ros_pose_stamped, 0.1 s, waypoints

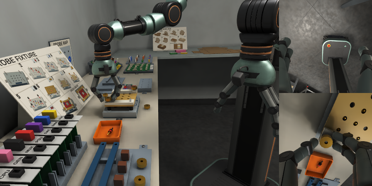R 624 -269 82, 0 0 -100, -96 27 0, 27, tips 0 -23 146, 12 22 147, -12 21 146. L 484 183 114, 0 0 -100, 0 -100 0, 126, tips 0 75 145, 12 -74 147, -12 -74 147. Base. Camera 941 364 348, -56 -75 -35, -79 61 -5
right_pose: {position: {x: 0.6240, y: -0.2688, z: 0.0818}, orientation: {x: -0.603, y: 0.798, z: 0.000, w: 0.000}}
right_gripper: {position: 0.0270}
right_thumb: {thumb_x: 0.0000, thumb_y: -0.0228, thumb_z: 0.1458}
right_index: {index_x: 0.0115, index_y: 0.0217, index_z: 0.1469}
right_middle: {middle_x: -0.0115, middle_y: 0.0210, middle_z: 0.1462}
left_pose: {position: {x: 0.4839, y: 0.1826, z: 0.1138}, orientation: {x: 1.000, y: 0.000, z: -0.001, w: 0.000}}
left_gripper: {position: 0.1261}
left_thumb: {thumb_x: 0.0000, thumb_y: 0.0751, thumb_z: 0.1454}
left_index: {index_x: 0.0115, index_y: -0.0741, index_z: 0.1465}
left_middle: {middle_x: -0.0115, middle_y: -0.0741, middle_z: 0.1465}
base: {forward: 0.0000, left: 0.0000, turn_left: 0.000}

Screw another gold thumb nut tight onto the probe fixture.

right_pose: {position: {x: 0.6245, y: -0.2690, z: 0.0822}, orientation: {x: -0.617, y: 0.787, z: 0.001, w: 0.000}}
right_gripper: {position: 0.0263}
right_thumb: {thumb_x: 0.0000, thumb_y: -0.0228, thumb_z: 0.1449}
right_index: {index_x: 0.0115, index_y: 0.0216, index_z: 0.1469}
right_middle: {middle_x: -0.0115, middle_y: 0.0204, middle_z: 0.1461}
left_pose: {position: {x: 0.4846, y: 0.1824, z: 0.1138}, orientation: {x: 1.000, y: 0.000, z: 0.000, w: 0.000}}
base: {forward: -0.0001, left: 0.0001, turn_left: 0.000}
